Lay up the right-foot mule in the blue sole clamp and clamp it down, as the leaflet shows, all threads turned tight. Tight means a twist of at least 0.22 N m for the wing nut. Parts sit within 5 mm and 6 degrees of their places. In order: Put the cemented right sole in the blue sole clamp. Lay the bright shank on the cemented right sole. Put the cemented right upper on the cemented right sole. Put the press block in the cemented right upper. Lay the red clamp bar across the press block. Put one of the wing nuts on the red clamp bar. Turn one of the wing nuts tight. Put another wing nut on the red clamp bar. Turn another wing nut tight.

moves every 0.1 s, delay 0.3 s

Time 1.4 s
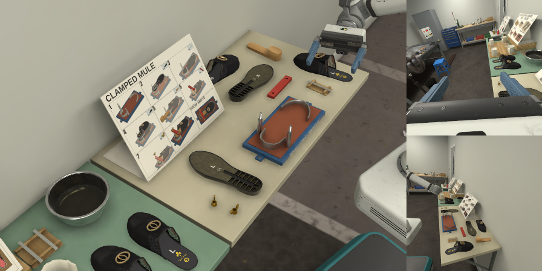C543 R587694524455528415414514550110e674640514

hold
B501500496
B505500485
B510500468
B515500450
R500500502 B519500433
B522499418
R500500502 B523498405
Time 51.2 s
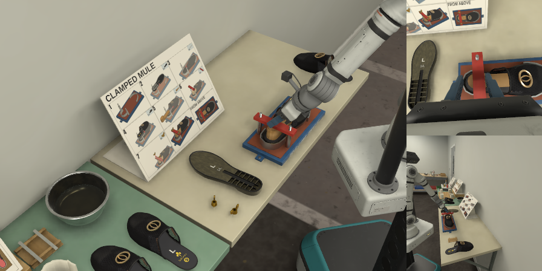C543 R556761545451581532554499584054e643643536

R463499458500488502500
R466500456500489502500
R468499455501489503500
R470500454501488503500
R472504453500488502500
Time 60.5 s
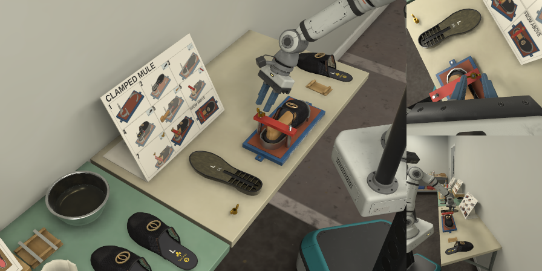C543 R551757559469594483450500587021e639644548

R504500503507507486500
R504500503506506487500
R504500503504505489500
R503500502503504492500
hold
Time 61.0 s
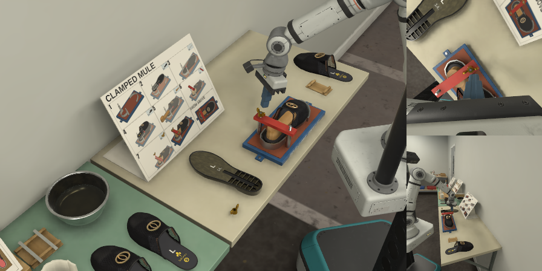C543 R552758561491599496461500592000e634646547

hold
hold
R500500501
R500501500
R500506500
R501511498
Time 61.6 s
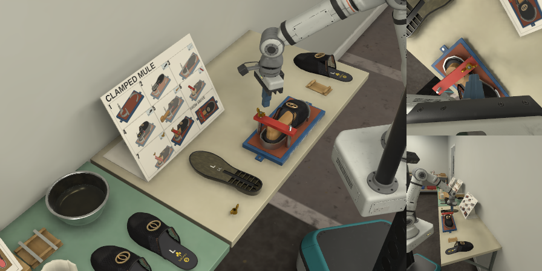C543 R553758562500600500465500594000e630647547

R504509491
R507504483
R501501479
R491500480
R482500488
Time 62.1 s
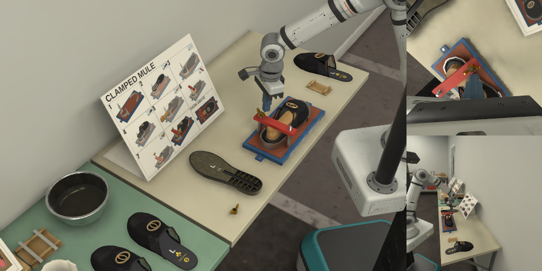C543 R554761559500600500465500594000e629647547

R477500496
R478500506
R483500515
R493500522
R502500524500500500500
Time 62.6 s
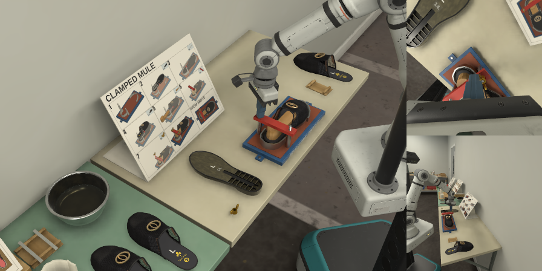C543 R547762553500600500465500594000e625649544

R513500518
R521500511
R524500501
R522500491
R513500481
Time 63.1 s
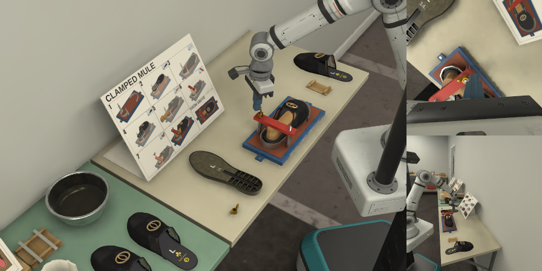C543 R548762562500600500465500594000e623650548

R505500477
R494500478
R484500484
R479500493
R477500502
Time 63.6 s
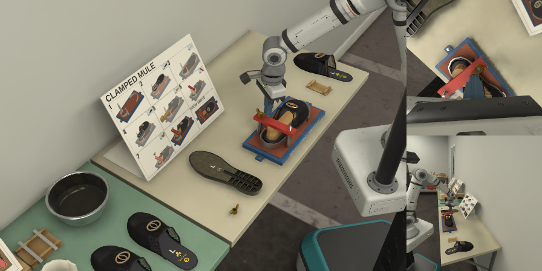C543 R554762554500600501465499594000e629647545

R481500513
R489500520
R499500523
R509500521
R518500513
